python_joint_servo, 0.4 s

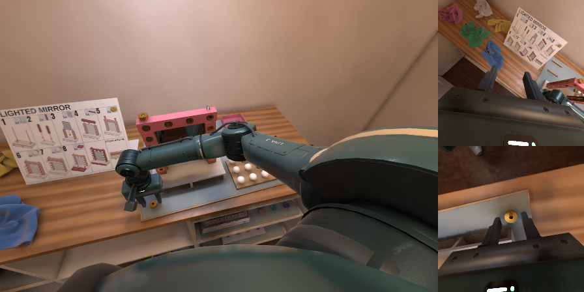R joints 64 12 -88 72 66 -79 81, 480 -24 43, 0 0 -100, 33 95 0, 43. L joints 86 57 -44 123 69 -108 56, 460 272 491, 70 6 -71, 9 -100 0, 54. Torso joints 437. Base. Head -35 44. Camera 97 -47 609, 59 -41 -70, -57 -82 0
right.servo_j([1.114, 0.209, -1.538, 1.257, 1.159, -1.378, 1.413])
right.gripper.move(0.043)
left.servo_j([1.509, 0.997, -0.766, 2.150, 1.203, -1.882, 0.984])
left.gripper.move(0.054)
torso.move(0.437)
base.move(0.000, 0.000, 0.000)
head.move(-0.611, 0.769)

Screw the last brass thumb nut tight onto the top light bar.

right.servo_j([1.092, 0.197, -1.544, 1.222, 1.146, -1.354, 1.398])
right.gripper.move(0.000)
